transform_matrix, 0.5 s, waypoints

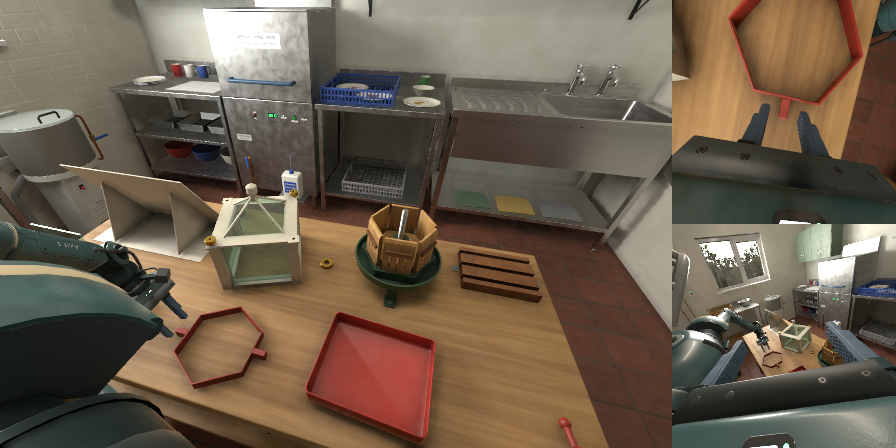R 310 -199 611, 27 96 -7, 96 -27 5, 110. L 251 571 46, 11 -40 -91, -97 -26 -1, 40. Base. Head 30 38. Camera 104 43 650, 68 39 -61, 50 -87 0
right matrix: -0.025 0.962 0.271 0.310 0.080 -0.268 0.960 -0.199 0.997 0.045 -0.070 0.611; gripper: 0.110
left matrix: 0.234 -0.966 0.111 0.251 -0.881 -0.259 -0.395 0.571 0.410 -0.006 -0.912 0.046; gripper: 0.040
base: 0.000 0.000 0.000
head: 0.524 0.662

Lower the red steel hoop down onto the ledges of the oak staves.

right matrix: -0.025 0.962 0.270 0.310 0.080 -0.268 0.960 -0.199 0.997 0.045 -0.070 0.611
left matrix: 0.233 -0.966 0.110 0.252 -0.882 -0.258 -0.395 0.562 0.410 -0.005 -0.912 0.015; gripper: 0.022
head: 0.522 0.662
